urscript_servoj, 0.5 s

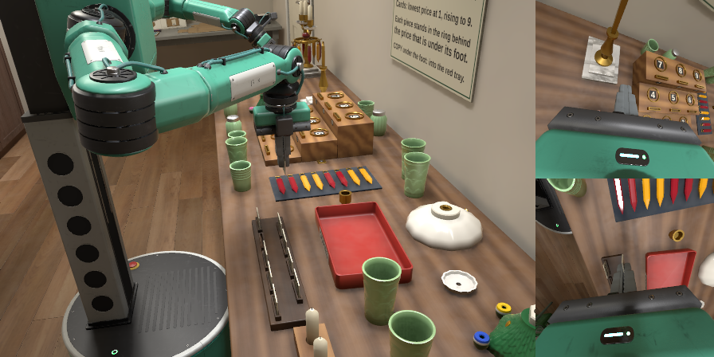R joints 72 78 -78 127 85 -86 -41, 430 -362 907, 0 5 -100, 100 0 0, 1. L joints 83 83 -95 125 -122 41 -123, 562 356 945, 66 -26 -70, -8 -96 27, 0. Torso joints 603. Base. Camera 304 -1229 1313, 9 89 -46, 99 -14 -6
servoj([1.2490, 1.3589, -1.3590, 2.2169, 1.4846, -1.4935, -0.7165]) # right
rq_move(254) # right
servoj([1.4560, 1.4401, -1.6567, 2.1823, -2.1242, 0.7078, -2.1416]) # left
rq_move(255) # left
set_torso([0.603])
set_base([0.000, 0.000, 0.0000])

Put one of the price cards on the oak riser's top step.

servoj([1.3294, 1.0369, -1.3775, 2.0846, 1.4957, -1.5347, -0.5340]) # right
rq_move(255) # right
servoj([1.4608, 1.4422, -1.6531, 2.1857, -2.1157, 0.7131, -2.1454]) # left
rq_move(254) # left
set_torso([0.599])
set_base([0.000, 0.000, 0.0001])
